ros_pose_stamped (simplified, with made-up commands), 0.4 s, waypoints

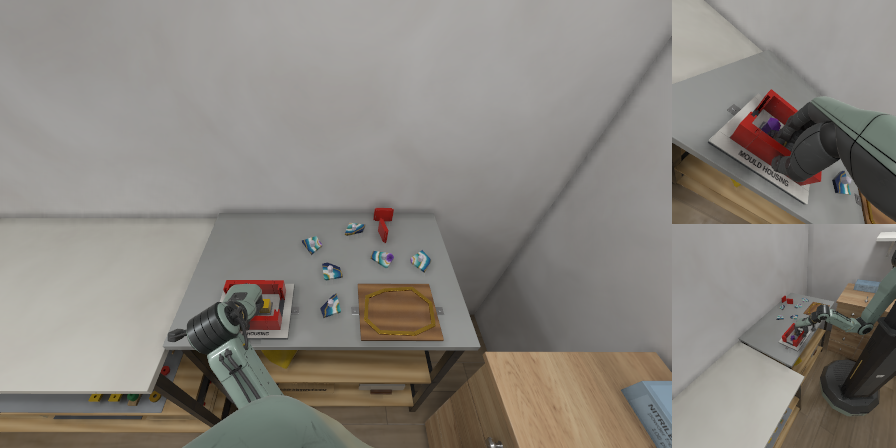R 81 500 60, 3 2 -100, 54 84 3, 13, tips 20 37 149, 31 70 150, 8 70 150, -13 52 67. Base. Head 56 45. Camera 76 68 778, 40 59 -71, 83 -56 0
pose: {position: {x: 0.0806, y: 0.4997, z: 0.0602}, orientation: {x: 0.281, y: 0.960, z: 0.015, w: 0.011}}
gripper: {position: 0.0134}
thumb: {thumb_x: 0.0197, thumb_y: 0.0375, thumb_z: 0.1487}
index: {index_x: 0.0309, index_y: 0.0703, index_z: 0.1503}
middle: {middle_x: 0.0075, middle_y: 0.0697, middle_z: 0.1501}
ring: {ring_x: -0.0134, ring_y: 0.0516, ring_z: 0.0671}
base: {forward: 0.0000, left: 0.0000, turn_left: 0.000}
head: {pan: 0.976, tilt: 0.786}

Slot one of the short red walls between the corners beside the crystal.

pose: {position: {x: 0.0955, y: 0.5016, z: 0.1017}, orientation: {x: 0.280, y: 0.960, z: 0.015, w: 0.011}}
gripper: {position: 0.0274}
thumb: {thumb_x: 0.0196, thumb_y: 0.0326, thumb_z: 0.1487}
index: {index_x: 0.0309, index_y: 0.0784, index_z: 0.1502}
middle: {middle_x: 0.0075, middle_y: 0.0784, middle_z: 0.1501}
ring: {ring_x: -0.0133, ring_y: 0.0498, ring_z: 0.0757}
